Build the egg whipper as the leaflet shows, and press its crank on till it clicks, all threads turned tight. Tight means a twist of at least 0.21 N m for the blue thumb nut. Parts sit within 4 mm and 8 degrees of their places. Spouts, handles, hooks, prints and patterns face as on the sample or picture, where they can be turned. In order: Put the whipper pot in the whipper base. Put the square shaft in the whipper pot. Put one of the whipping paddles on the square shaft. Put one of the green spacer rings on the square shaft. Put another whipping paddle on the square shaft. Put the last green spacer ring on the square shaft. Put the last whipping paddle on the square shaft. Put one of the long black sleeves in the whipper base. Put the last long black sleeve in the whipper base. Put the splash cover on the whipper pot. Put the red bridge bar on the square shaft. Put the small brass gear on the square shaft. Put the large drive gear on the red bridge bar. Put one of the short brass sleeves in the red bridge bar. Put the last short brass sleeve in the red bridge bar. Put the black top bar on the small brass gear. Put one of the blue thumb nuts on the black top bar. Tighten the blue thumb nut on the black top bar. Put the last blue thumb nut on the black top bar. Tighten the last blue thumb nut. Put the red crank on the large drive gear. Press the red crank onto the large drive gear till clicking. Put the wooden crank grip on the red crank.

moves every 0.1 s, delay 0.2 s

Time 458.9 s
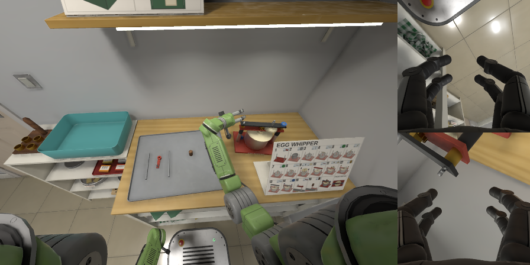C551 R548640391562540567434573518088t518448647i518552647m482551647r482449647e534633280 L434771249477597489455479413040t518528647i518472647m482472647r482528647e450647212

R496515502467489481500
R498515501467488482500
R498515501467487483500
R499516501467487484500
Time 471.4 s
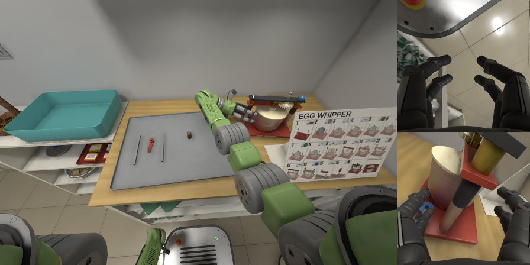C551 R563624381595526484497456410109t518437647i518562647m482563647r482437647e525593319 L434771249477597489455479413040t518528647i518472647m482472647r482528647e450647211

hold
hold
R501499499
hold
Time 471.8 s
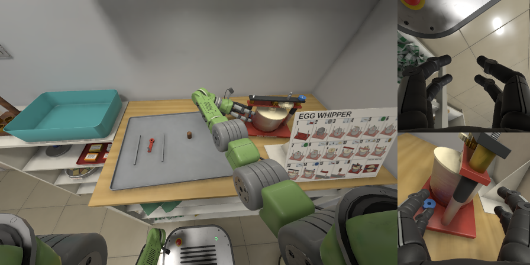C551 R561624382595526484497456410109t518437647i518562647m482563647r482437647e524592319 L434771249477597489455479413040t518528647i518472647m482472647r482528647e450647211

R503501497
R507505494
R511508491
R514510491
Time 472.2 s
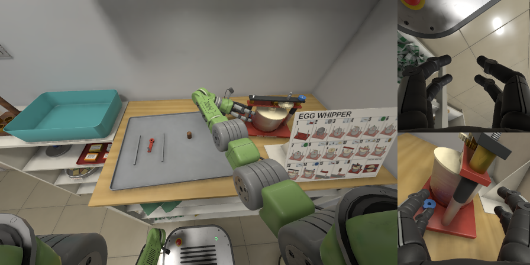C551 R562624381595526484497456410109t518437647i518562647m482563647r482437647e525594318 L434771249477597489455479413040t518528647i518472647m482472647r482528647e450647211

R513511492
R511510494
R507508496
R504504500
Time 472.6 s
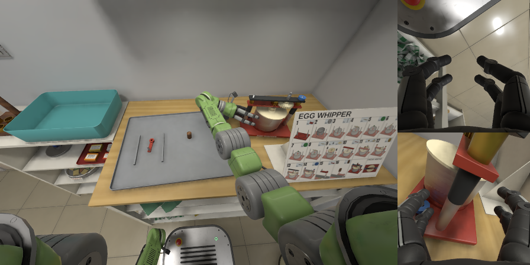C551 R566629378595526484497456410109t518437647i518562647m482563647r482437647e528600315 L434771249477597489455479413040t518528647i518472647m482472647r482528647e450647211

R501501504
R501500506
R501499507
R501499507e499491510 Le500500501
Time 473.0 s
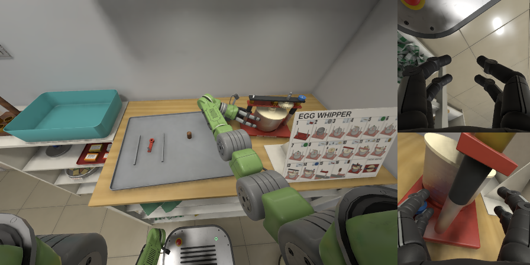C551 R568630379595526484497456410109t518437647i518562647m482563647r482437647e528599317 L434771249477597489455479413040t518528647i518472647m482472647r482528647e450647211

R499497504e499496505
R497496499e499505498
R493491496e497506495
R488485496e494500498
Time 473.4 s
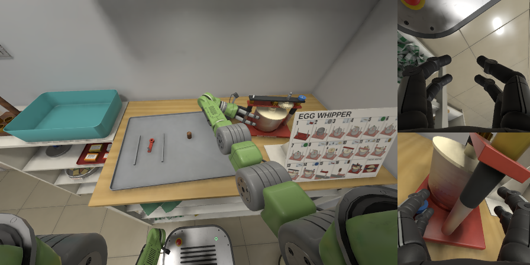C551 R568630382595526484497456410109t518437647i518562647m482563647r482437647e528597319 L434771249477597489455479413040t518528647i518472647m482472647r482528647e450647211

R484483498
R483486499
R487491499
R494495499
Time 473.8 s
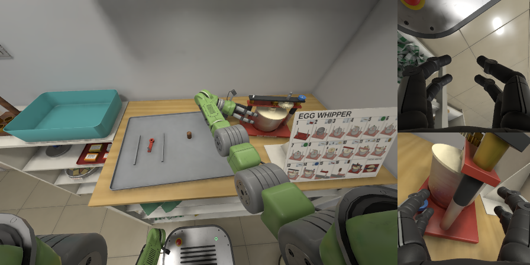C551 R562625381595526484497456410109t518437647i518562647m482563647r482437647e524595318 L434771249477597489455479413040t518528647i518472647m482472647r482528647e450647211

hold
hold
hold
R490499496503501501500t500505500i500495500m500496500r500505500
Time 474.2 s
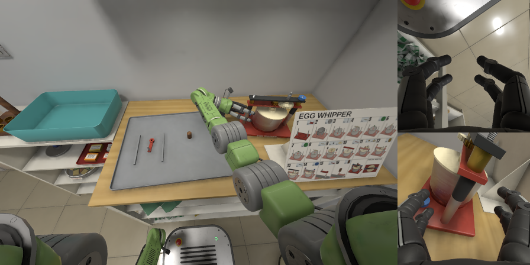C551 R560623381595526484497456410109t518437647i518562647m482563647r482437647e524594319 L434771249477597489455479413040t518528647i518472647m482472647r482528647e450647211

R479499494507502503500t500511500i500490500m500490500r500511500
R471498494516505507500t500511500i500489500m500489500r500512500
R471498494525508509500t500508500i500489500m500490500r500512500
R477498497530512510500t500505500i500489500m500490500r500512500
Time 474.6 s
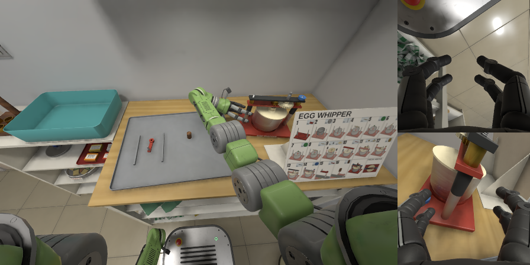C551 R554623380594530484496462408096t518444647i518556647m482557647r482443647e520591318 L434771249477597489455479413040t518528647i518472647m482472647r482528647e450647211

R485499499532514510500t500504500i500489500m500489500r500512500e500487498
R491499501532517510500t500505500i500489500m500489500r500512500e503492498
R493501501531518510500t500507500i500488500m500489500r500512500
R494500502531520510500t500508500i500488500m500488500r500512500e506495499
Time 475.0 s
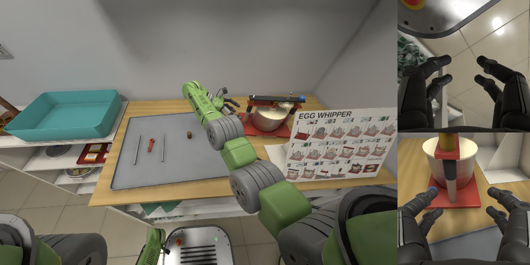C551 R545623380586549486482503402076t518451647i518543647m482545647r482457647e520586317 L434771249477597489455479413040t518528647i518472647m482472647r482528647e450647212

R494500502530521510500t500508500i500489500m500488500r500511500e506497499
R494500503528522510500t500509500i500495500m500495500r500505500
R495501503527523510500t500512500i500495500m500494500r500504500
R496501503526525510500t500502499i500497499m500497499e508496499
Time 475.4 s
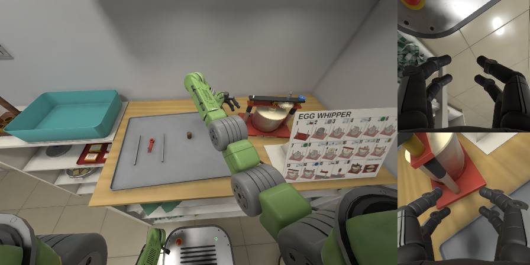C551 R542625381574567488453538420054t518461647i518530647m482532647r482471647e522584316 L434771249477597489455479413040t518528647i518472647m482472647r482528647e450647212

R497501503525526510500t500508498i500484496m500483496r500515496e509499499
R497500503523527511500t500503500i500499500m500498500r500501500
R497500503522528511500t500508499i500491498m500490498r500509498e511498499
R498501503520529512500t500502501i500507502m500506502r500493502
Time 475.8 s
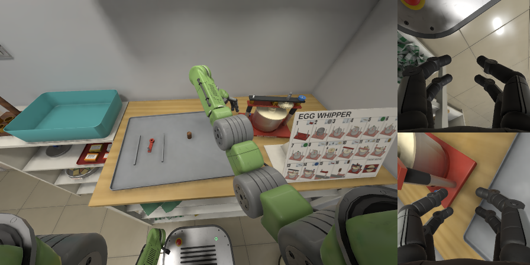C551 R539625383559580491424552460036t518469646i518522645m482522645r482478645e526582315 L434771249477597489455479413040t518528647i518472647m482472647r482528647e450647212

R498501504519530512500i500505501m500505501r500495501
R499501504517531512500e513499500
R499502503516531513500e513503499
R500501504514531514500e514504499
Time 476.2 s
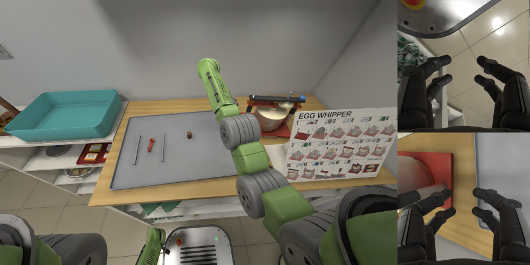C551 R537626385542591494410542510036t518473647i518525646m482525647r482475646e530581314 L434771249477597489455479413040t518528647i518472647m482472647r482528647e450647211

R501500505513532514500e515502500
R503501505511533513500e515500501
R503500506509534513500e515500501
R504501506507534512500e514502503 Le500498503
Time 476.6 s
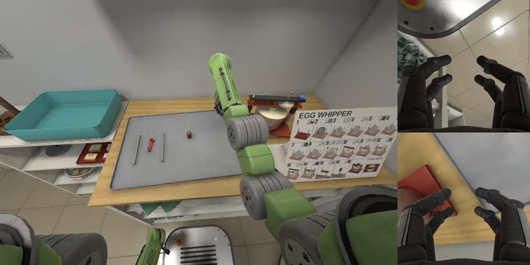C551 R536626387522598499420519557038t518473647i518527647m482527647r482473647e536582314 L434770249477597489455479413040t518528647i518472647m482472647r482528647e450647211

R505501507506535511500e513501504
R505500508504536509500e511499505
R504501508503536508500e509498506
R505500509502536506500e508497507
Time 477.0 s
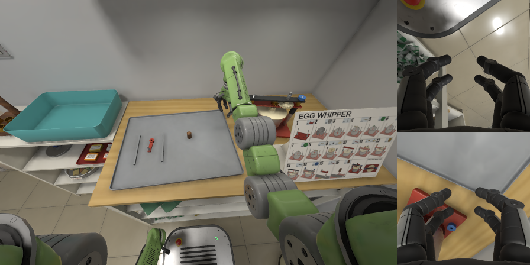C551 R538628391505600502456501590038t518473647i518527647m482527647r482473647e542583315 L434771249477597489455479413040t518528647i518472647m482472647r482528647e450647212

R505500509501537505500e506497507
R506500509501537503500e505498508
R506500509500537502500e503497508
R507501509500537501500e503494508
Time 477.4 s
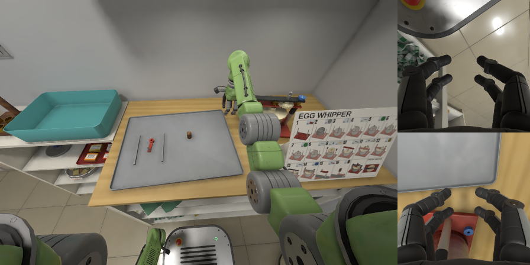C551 R539628395498600503507498600038t518473647i518527647m482527647r482473647e544581318 L434770249477597489455479413040t518528647i518472647m482472647r482528647e450647211

R507500509500537501500e503495508
R510501508500537501500e504495508
R514502509500536501500e507497509 Le500500501
R526504510500531501500e513496510
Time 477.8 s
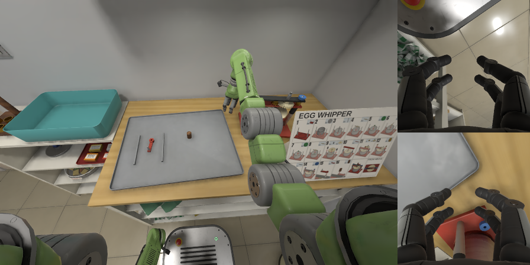C551 R542628399498600503557499582038t518473647i518527647m482527647r482473647e546578321 L434770249477597489455479413040t518528647i518472647m482472647r482528647e450647211

R537505511500524501500e519494511
R541505506500514500500 Le500499502
R537503501
R530502497
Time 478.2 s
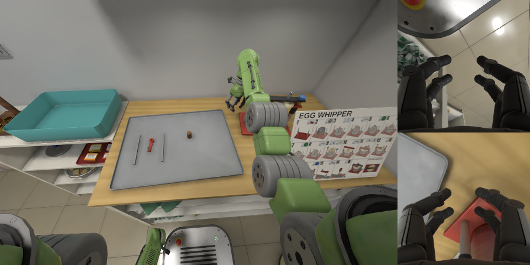C551 R554630404498600503585501552038t518473647i518527647m482527647r482473647e553575325 L434770249477597489455479413040t518528647i518472647m482472647r482528647e450647211

R523502496
R518501496
R515500496
R510499497
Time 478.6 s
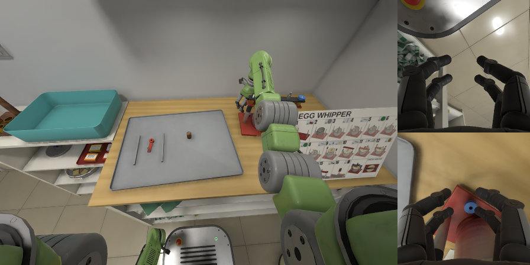C551 R566632403498600503586500551038t518473647i518527647m482527647r482473647e558577325 L433771249477597489455479413040t518528647i518472647m482472647r482528647e450647211

hold
hold
hold
hold
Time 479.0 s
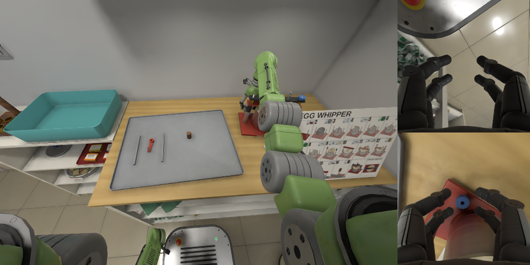C551 R569632403498600503586500551038t518473647i518527647m482527647r482473647e559577325 L433771249477597489455479413040t518528647i518472647m482472647r482528647e449647211

hold
R498499498
hold
hold
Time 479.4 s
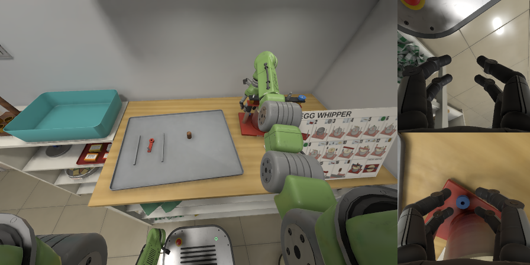C551 R569632403498600503586500551038t518473647i518527647m482527647r482473647e559577324 L433771249477597489455479413040t518528647i518472647m482472647r482528647e450647211

hold
R500507499
R499514498
R499515498
R499507499
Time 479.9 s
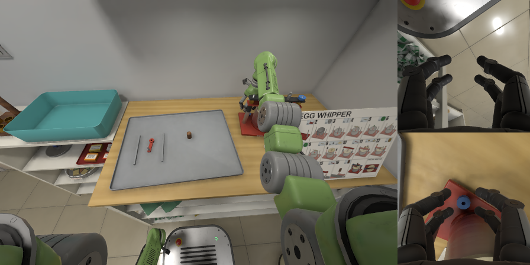C551 R569634402498600503586500551038t518473647i518527647m482527647r482473647e559579324 L434771249477597489455479413040t518528647i518472647m482472647r482528647e450647211

R500493499
R500483499e500494500
R500493498
R499512498
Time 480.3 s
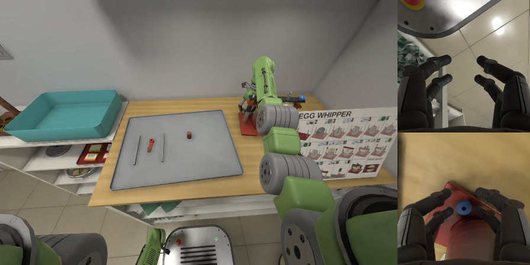C551 R569635402498600503586500551038t518473647i518527647m482527647r482473647e559578324 L433771249477597489455479413040t518528647i518472647m482472647r482528647e450647211

R500519498
R500514499
R500506499
hold
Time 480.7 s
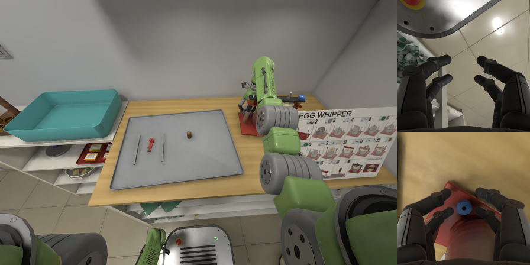C551 R569639402498600503586500551038t518473647i518527647m482527647r482473647e559582324 L433770249477597489455479413040t518528647i518472647m482472647r482528647e450647211

hold
Rt500503500i500497500m500497500r500503500
Rt500506500i500495500m500495500r500505500
hold
